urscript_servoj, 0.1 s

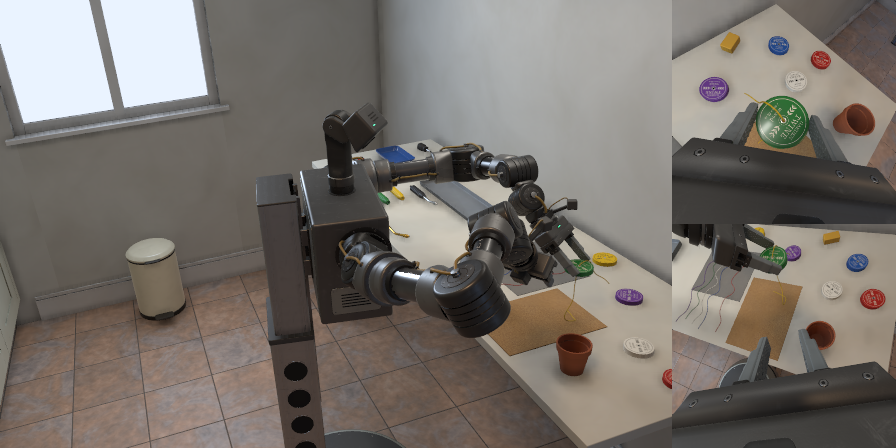R joints 141 68 -116 140 -55 5 -52, 449 -275 242, 51 43 -74, 65 -76 0, 40. L joints 92 2 -78 84 -64 -25 -61, 621 -127 172, 50 -50 -71, -71 -71 0, 69. Torso joints 674. Base. Camera -107 -1478 1019, 8 90 -43, 99 -13 -7
servoj([2.4651, 1.1874, -2.0174, 2.4435, -0.9545, 0.0869, -0.9053]) # right
rq_move(162) # right
servoj([1.6108, 0.0395, -1.3619, 1.4733, -1.1187, -0.4307, -1.0633]) # left
rq_move(95) # left
set_torso([0.674])
set_base([0.000, 0.000, 0.0000])

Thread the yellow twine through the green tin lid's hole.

servoj([1.5938, 0.0496, -1.3672, 1.5201, -1.1238, -0.4568, -1.0362]) # left
rq_move(128) # left
set_base([0.000, 0.000, 0.0001])
